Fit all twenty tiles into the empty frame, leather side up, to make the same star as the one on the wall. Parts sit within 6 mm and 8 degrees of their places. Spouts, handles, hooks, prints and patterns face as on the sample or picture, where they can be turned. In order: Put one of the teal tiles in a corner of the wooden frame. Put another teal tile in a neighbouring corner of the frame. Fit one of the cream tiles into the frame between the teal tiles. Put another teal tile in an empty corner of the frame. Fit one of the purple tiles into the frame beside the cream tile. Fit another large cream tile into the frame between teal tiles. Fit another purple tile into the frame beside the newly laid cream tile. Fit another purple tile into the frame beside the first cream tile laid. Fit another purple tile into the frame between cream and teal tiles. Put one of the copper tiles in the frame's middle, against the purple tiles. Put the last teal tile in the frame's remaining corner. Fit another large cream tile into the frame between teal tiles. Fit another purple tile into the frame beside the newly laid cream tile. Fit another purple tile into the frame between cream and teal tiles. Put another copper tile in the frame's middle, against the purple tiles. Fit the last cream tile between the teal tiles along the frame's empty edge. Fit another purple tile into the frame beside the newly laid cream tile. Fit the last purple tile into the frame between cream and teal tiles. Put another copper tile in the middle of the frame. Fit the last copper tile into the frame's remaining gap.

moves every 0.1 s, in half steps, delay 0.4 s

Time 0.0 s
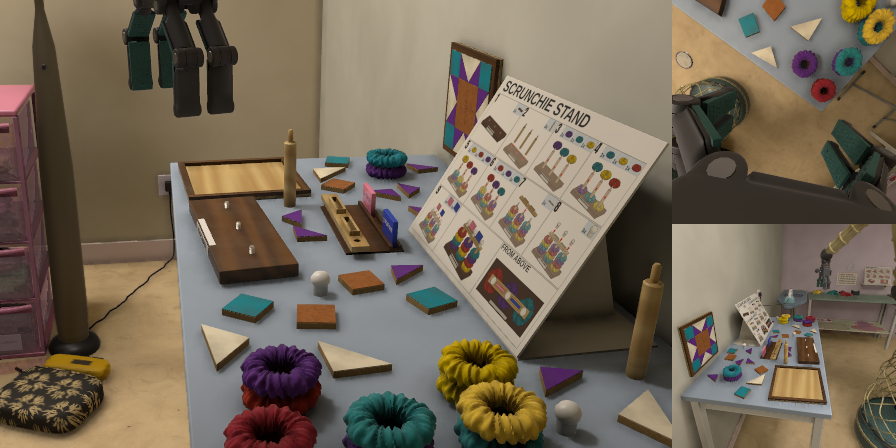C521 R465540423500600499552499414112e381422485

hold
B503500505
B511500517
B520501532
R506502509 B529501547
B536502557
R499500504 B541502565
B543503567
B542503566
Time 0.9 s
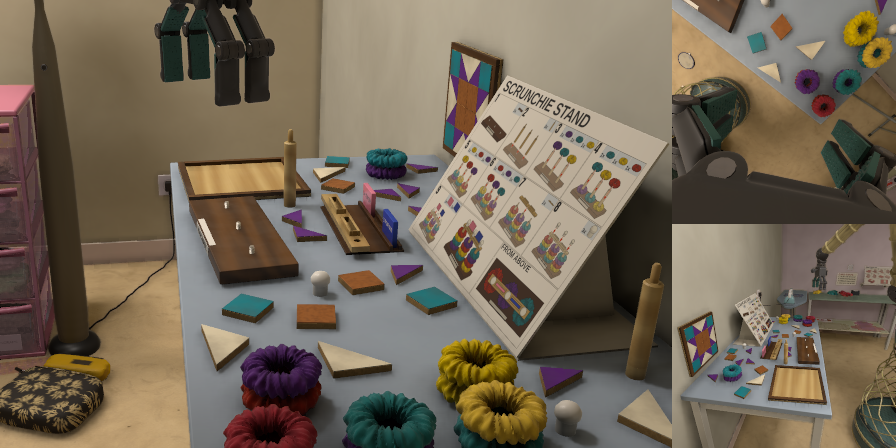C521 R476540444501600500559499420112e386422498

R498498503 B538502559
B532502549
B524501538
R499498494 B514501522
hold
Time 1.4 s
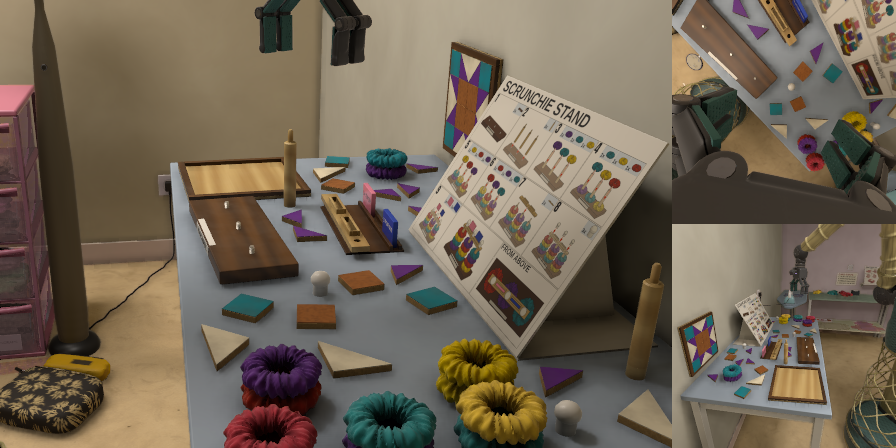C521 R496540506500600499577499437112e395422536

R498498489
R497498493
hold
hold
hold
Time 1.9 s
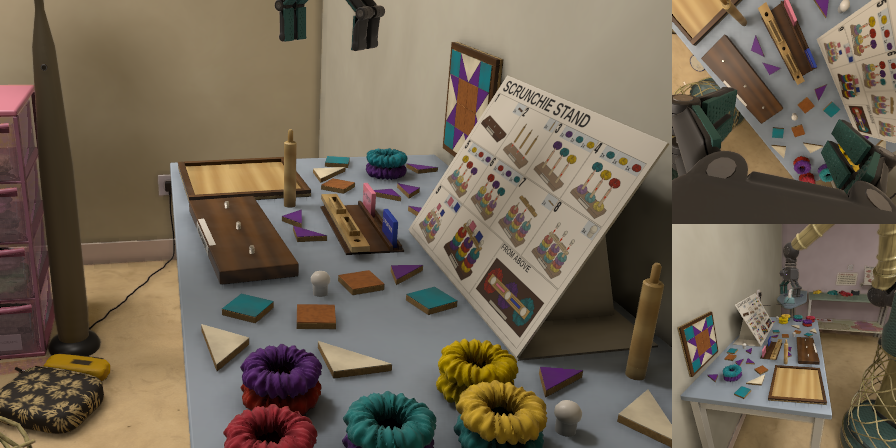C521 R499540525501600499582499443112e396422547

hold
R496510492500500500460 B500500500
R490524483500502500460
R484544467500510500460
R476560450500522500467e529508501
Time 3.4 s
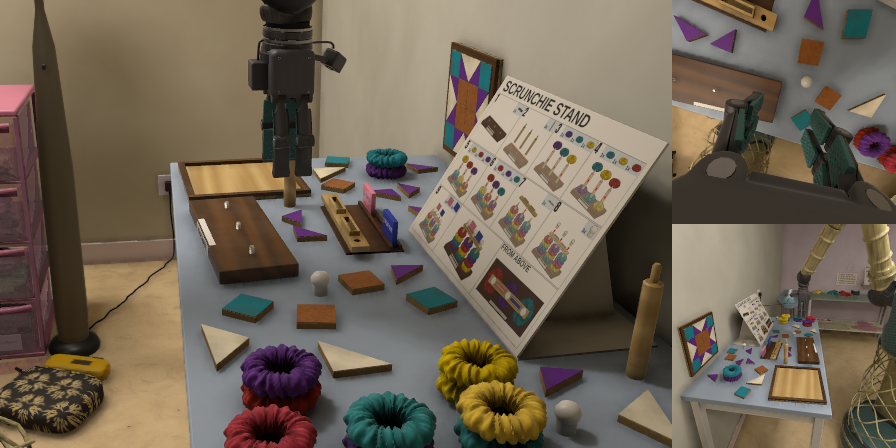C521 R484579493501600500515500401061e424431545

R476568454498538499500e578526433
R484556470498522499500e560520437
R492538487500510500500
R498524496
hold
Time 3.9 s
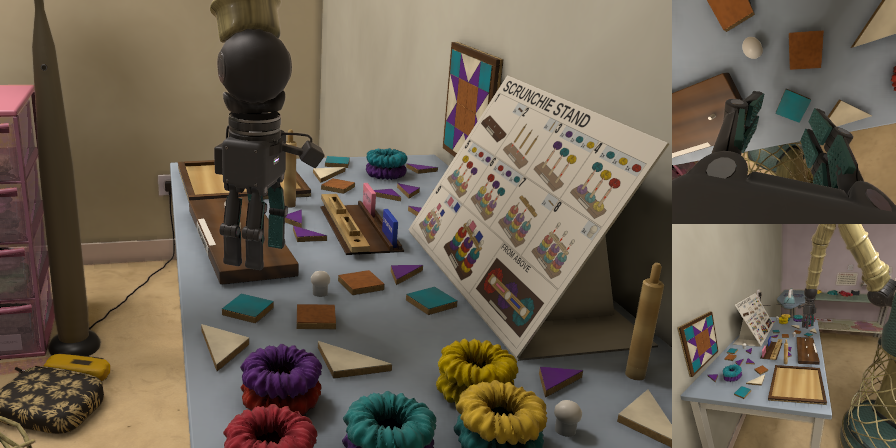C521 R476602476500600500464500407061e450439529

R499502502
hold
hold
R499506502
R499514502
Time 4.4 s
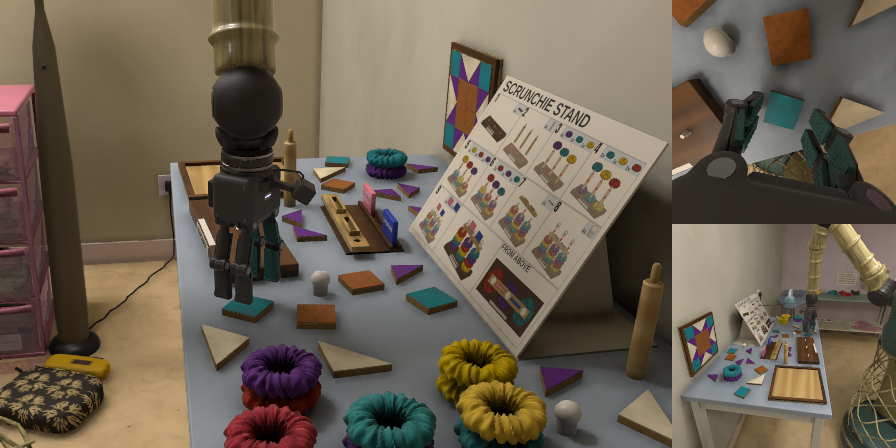C521 R475609474500600500459500409061e456442522

R499522502
R499526502
R500522500
R500514500
R500506500498500499500
hold
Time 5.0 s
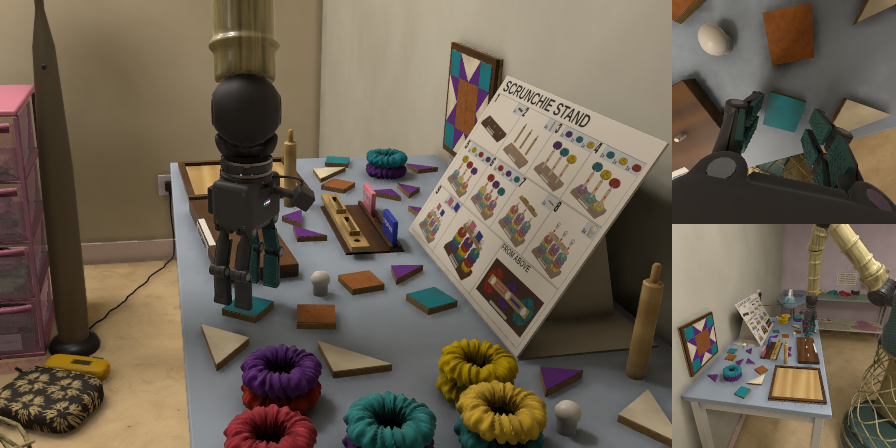C521 R475612474500600500459500409061e459443518

hold
R499498502500500500486
hold
hold
R498500499500500500496
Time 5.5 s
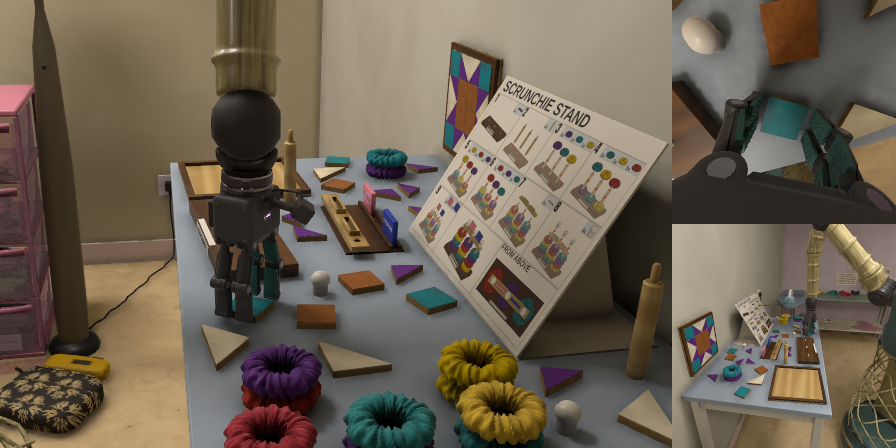C521 R475616474501600499460500409061e462445515

R498498499
R500486500
R499468504e472486534
R496450519500498500500e448478564
R495438543e427474588
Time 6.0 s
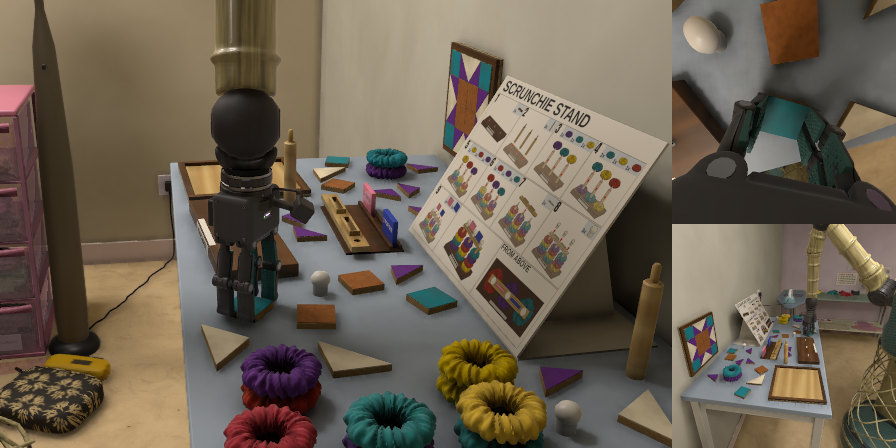C521 R475615474500600499460500408049e462445515

R495436574500494500500e407476610
R495442601500490500500e391484622
R495448616500486500500e382490618
R494450618500484500500e379494604
R494452618502482501500e380498589
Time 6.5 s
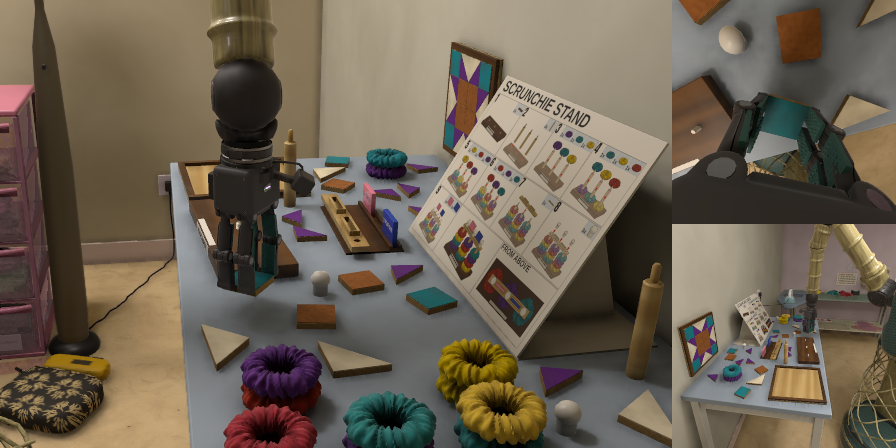C521 R475605479501600500460500408049e451440528

R496456621502482501500e380504575
R498458623502482501500e390496550
R495458623503482499500e415470500
R496458621503482499500e439448462
R501458622503482499500e454454458
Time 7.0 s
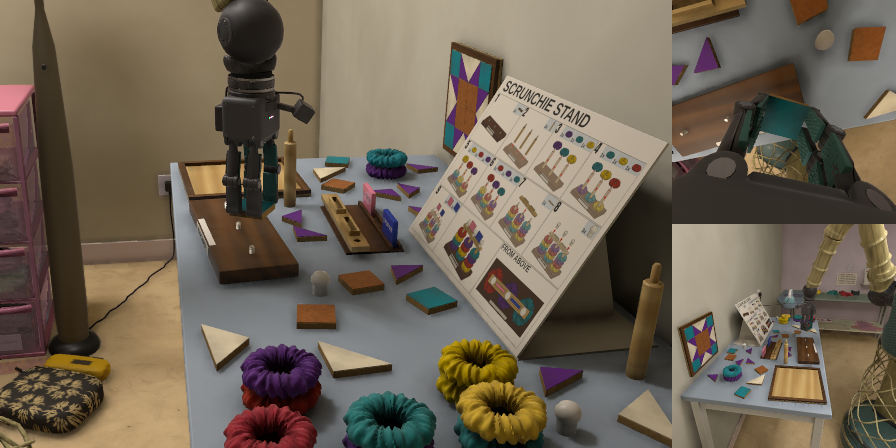C521 R474591510501600499473499404049e418438559

R503460626503482502500e468462458
R503462629503482502500e482470463
R506464628503482499500e486484481
R509468628503482499500e499490487
R516478628503482499500e518500495
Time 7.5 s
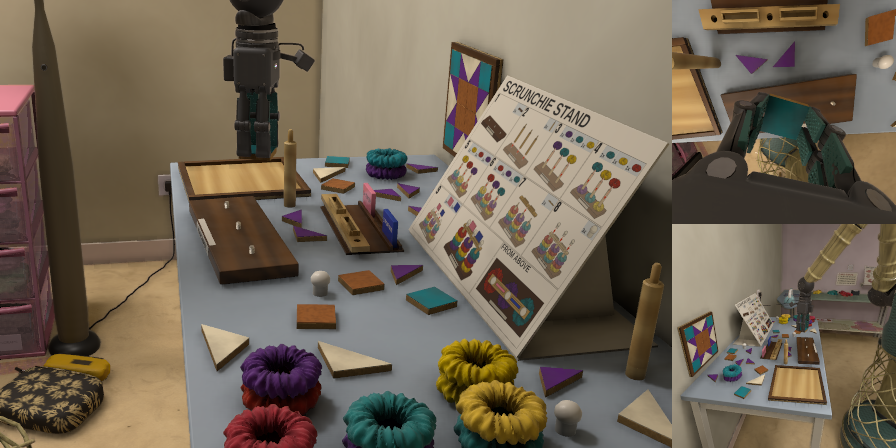C521 R473578547501600499491499400049e392430560

R524488626503482499500e535508502
R528510617504482501500e542524520
R527532599504484501500e544538535
R519564564503486499500e552542534
R509590533503486499500e561544528
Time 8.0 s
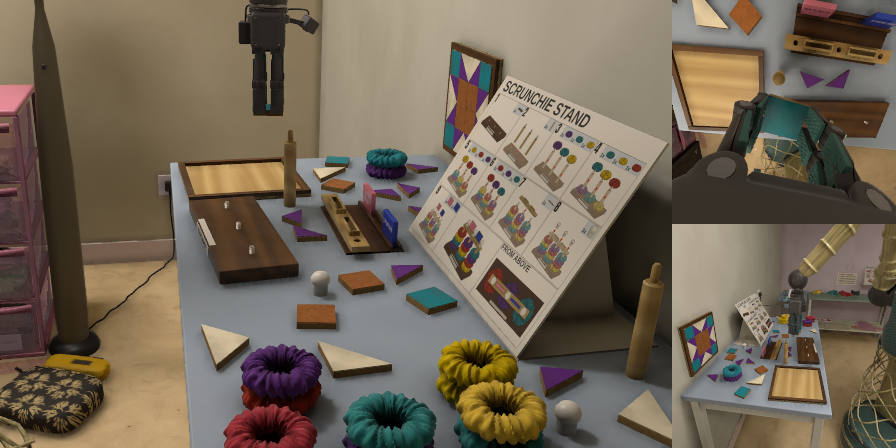C521 R475570582501600498508498400049e392429560

R505608511503486499500
R503612502503488499500
R502600501
R500580500500496500500
R499552497
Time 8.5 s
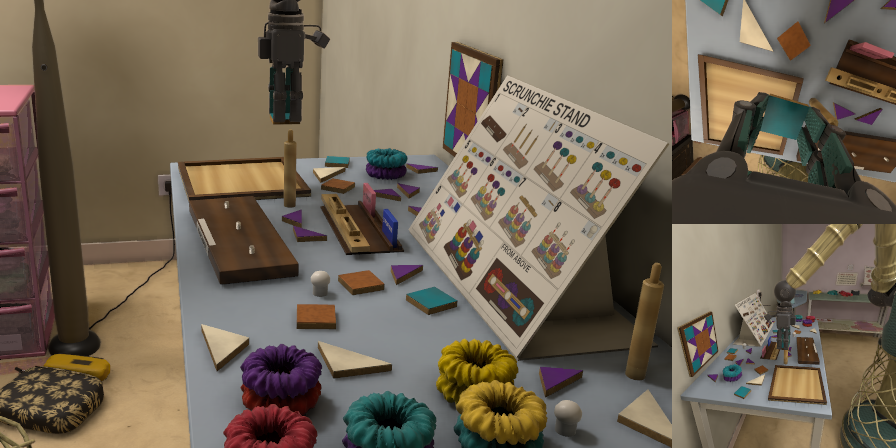C521 R480586601501600499523499403049e406442569

R498530499
R500512500
R500502500
hold
hold
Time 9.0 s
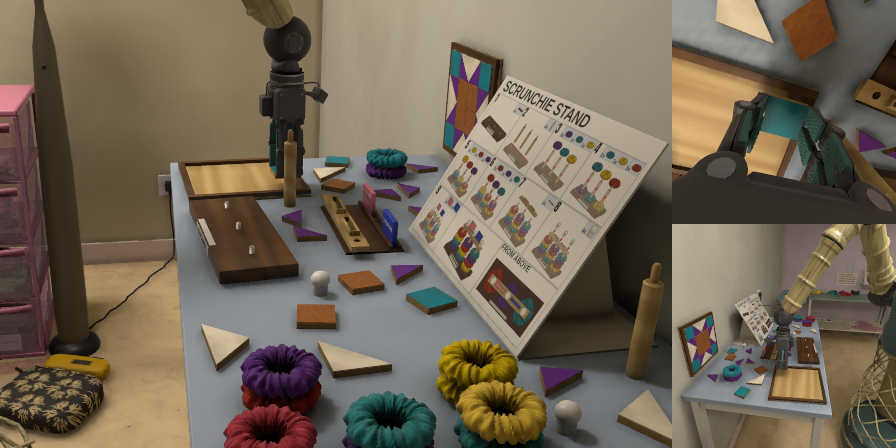C521 R480608601500600499528499404049e417451574

hold
R500506500
R502510501501500498500
R502516501
R501516498
R501512498
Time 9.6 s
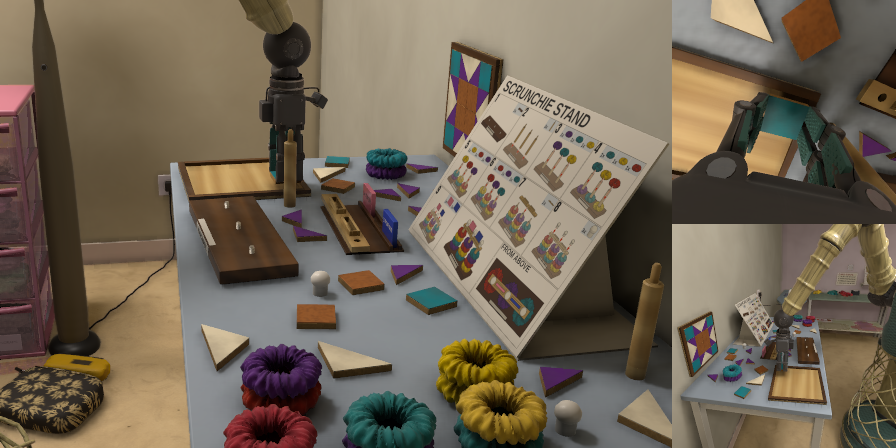C521 R480610601501600499528499404049e418452574

R502504497
R502500497
hold
hold
R500500500500500500512
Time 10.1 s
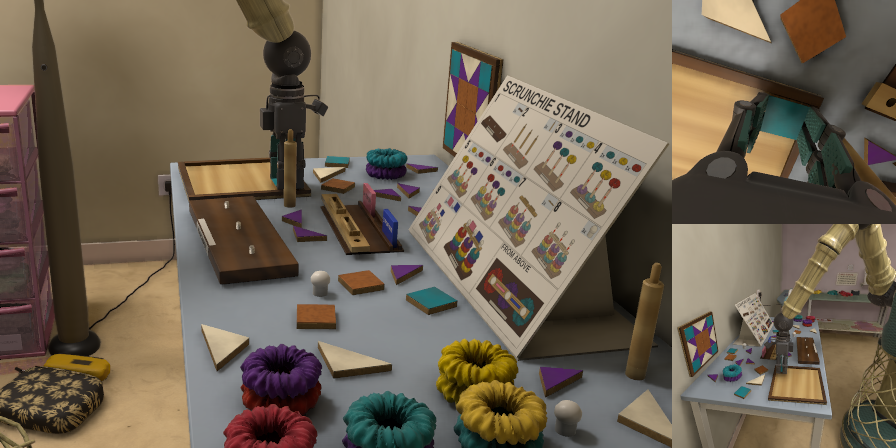C521 R481613600501600500528500404049e421454574

hold
hold
R500500500
R500496500
R500484500
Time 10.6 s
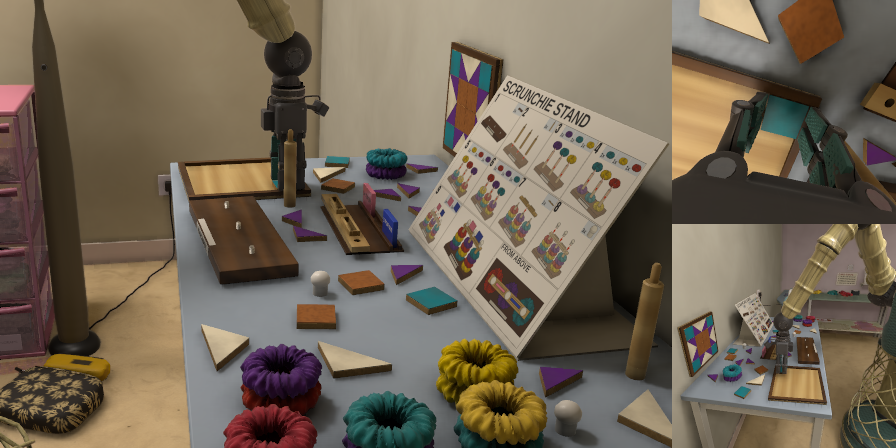C521 R481613600501600500528500404062e421454574

R501468503
R509458518500504500500
R520456541500508500500e467498516
R536470574500514500500
R549488602500522500500
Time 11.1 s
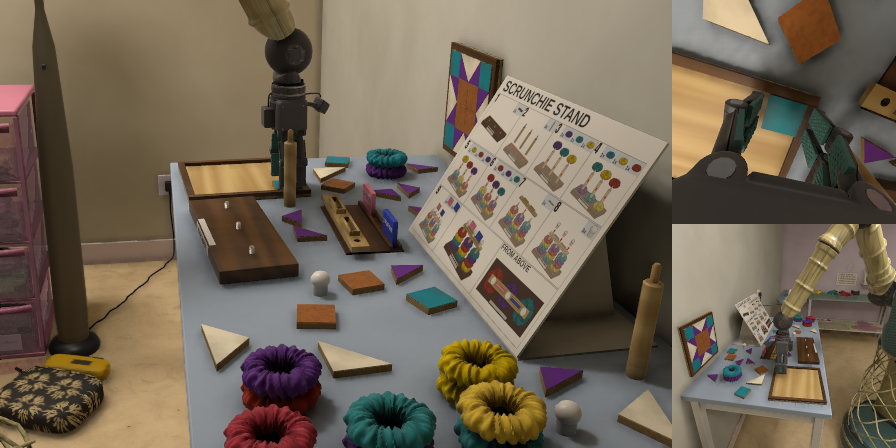C521 R481610600501600500528500404062e419452573

R556498616500526500500
R557500618500526500500
R557500615500524500500
R552504607501524498500e516584543
R543514588501520498500e519576533
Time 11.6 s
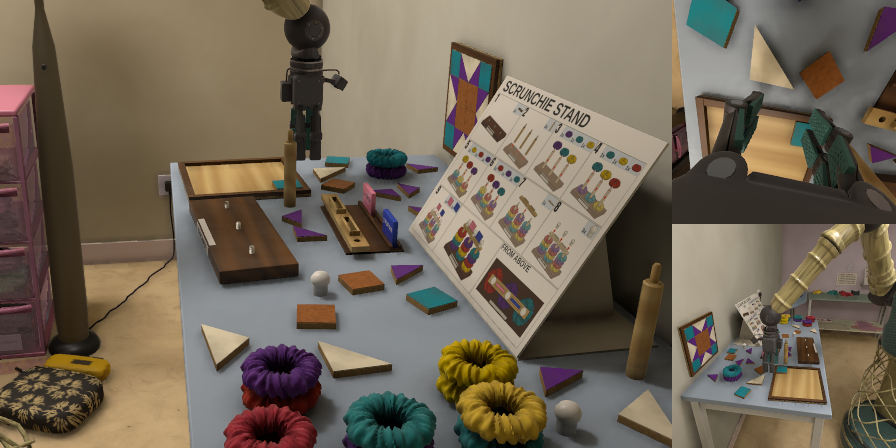C521 R490603619501600500514500401061e414457580

R532520566503512499500e521562522
R518524534503506499500e516540511
R508524510
R502514501
hold
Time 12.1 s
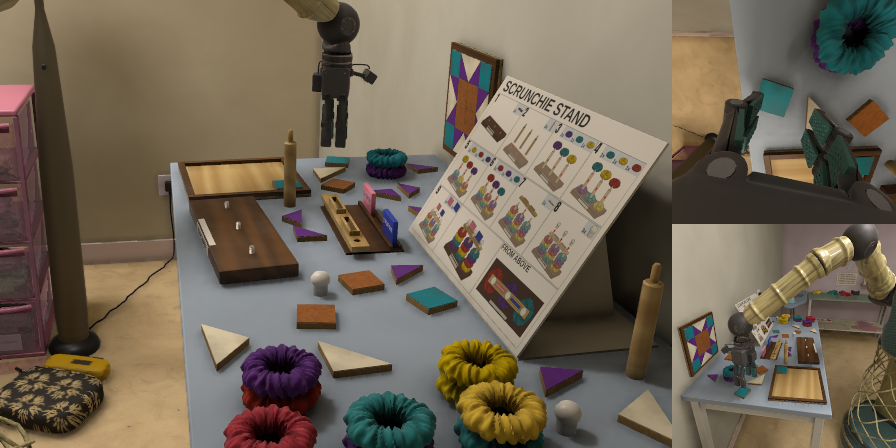C521 R505605648500600499493499400062e419483594

R499500497
hold
hold
hold
R498508499
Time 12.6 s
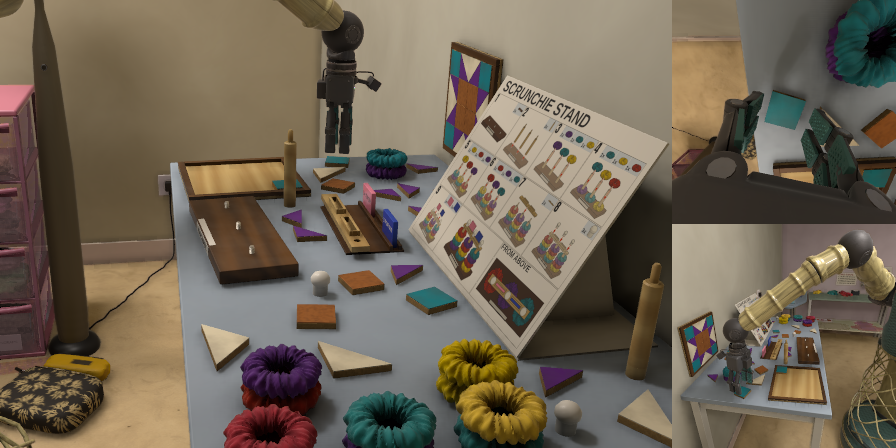C521 R506609650501600500492500400062e420486594

R498516499
R500524500
R499526502
R500522500
R500514500
hold
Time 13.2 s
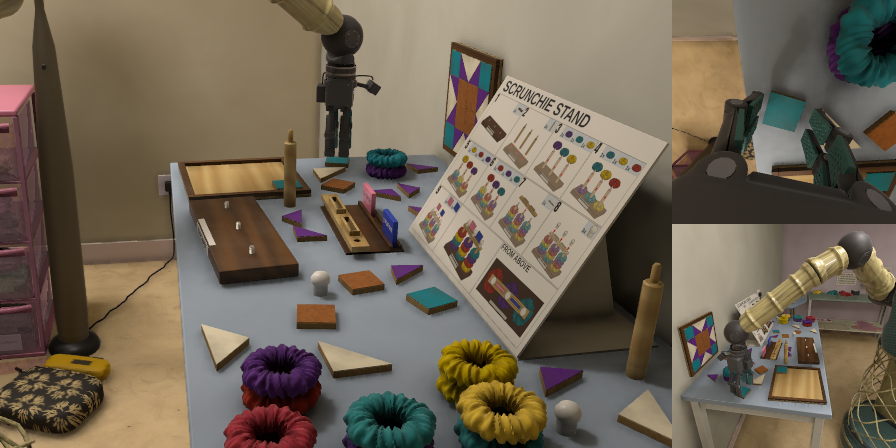C521 R505612649501600500492500400061e421487595

R498502499
hold
hold
R500498500500502500485
hold
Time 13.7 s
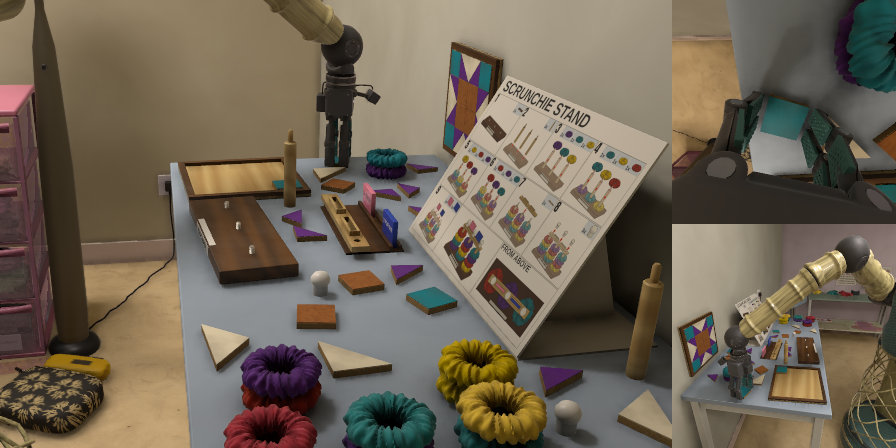C521 R505616650501600500492500400062e422489595

hold
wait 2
R500488500500500500496
R498472499500498500500
R492454497500496500500
R483442496500492500500
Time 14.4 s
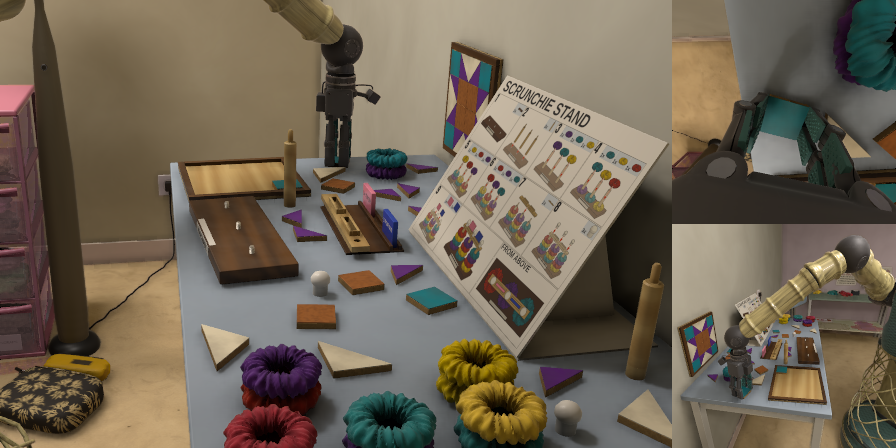C521 R505616650501600500491500400049e422489595

R459452486500486500500
R432472475500480500500e466430479
R408488468498474499500e462426474
R397494463497472501500e471424465
R399500464499474502500e476434469
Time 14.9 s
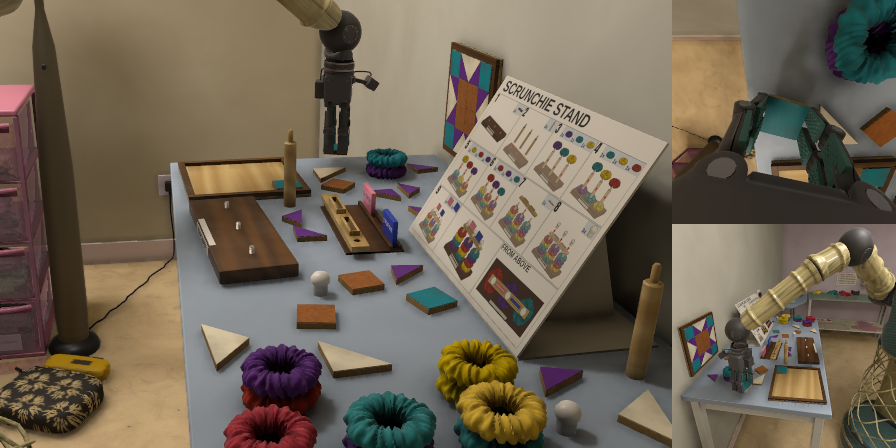C521 R503605649501600500496500400049e417479593

R412504469499476502500
R437518478499482502500
R460530487499488502500
R483530493499494502500
R495522497
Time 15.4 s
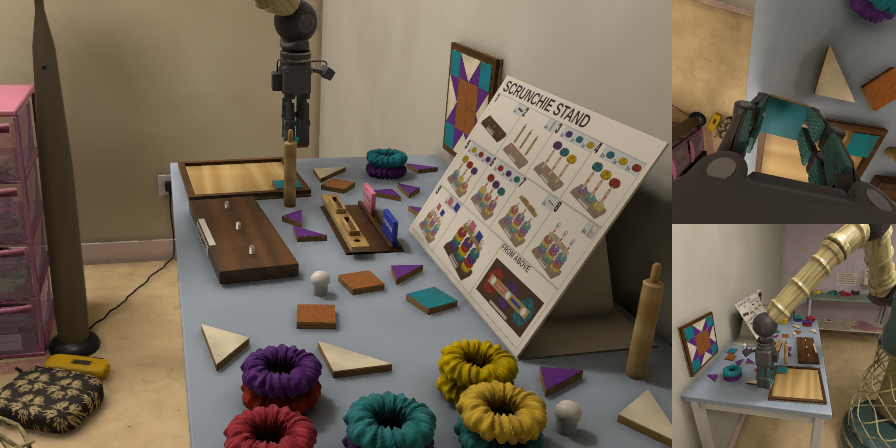C521 R478603639502600500519500402049e408460585

R500510500
hold
hold
R500504500
R499508502
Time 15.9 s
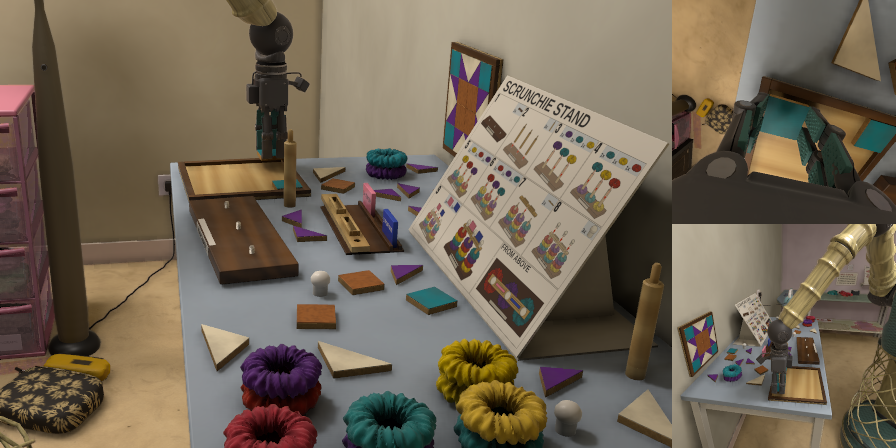C521 R470609637501600499527499404049e408461586

R499514502
R500518500
R500512500
R501504503
R501500503
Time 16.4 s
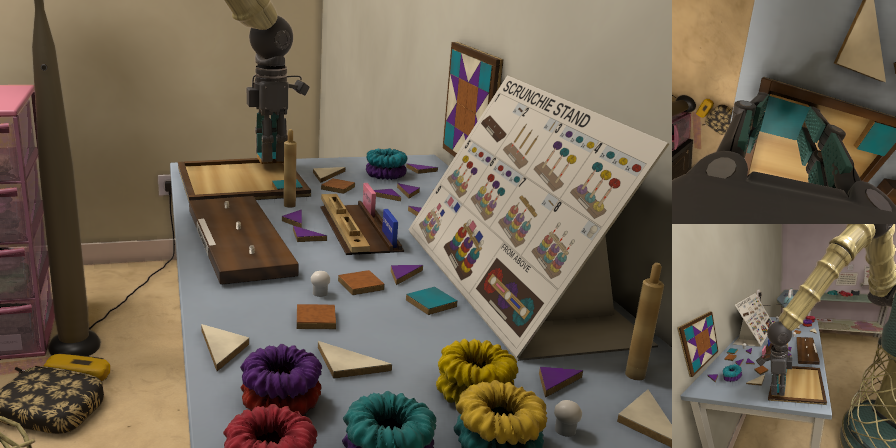C521 R470611637501600500527499404049e409462586

R501498503
hold
R500500500
R500500500
hold
